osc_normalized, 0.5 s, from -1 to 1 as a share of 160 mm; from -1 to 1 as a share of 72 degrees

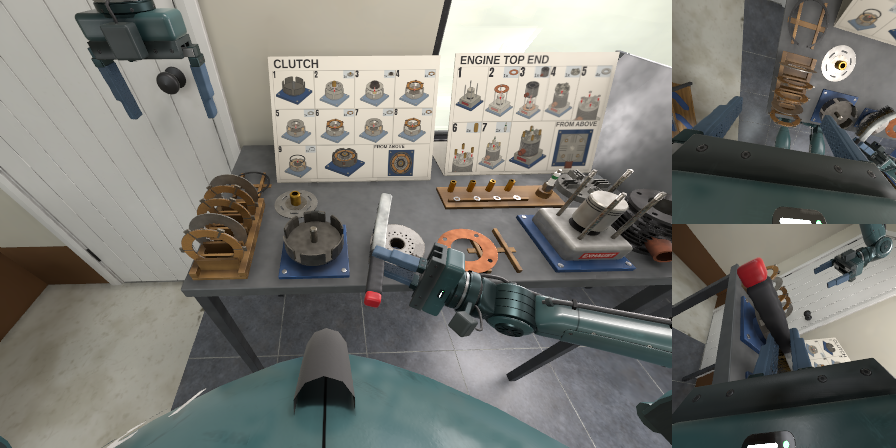R 374 -83 76, 43 90 6, 15 -14 98, 17. L 534 243 266, 0 0 -100, 0 -100 0, 110. Base. Camera 109 -2 434, 70 -2 -72, -3 -100 0

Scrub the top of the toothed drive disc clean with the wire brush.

[-0.065, -0.308, -0.002, 0.000, 0.000, 0.000, 1.00, 0.000, 0.000, 0.000, 0.000, 0.000, 0.000, -1.00, 0.000, 0.000, 0.000]
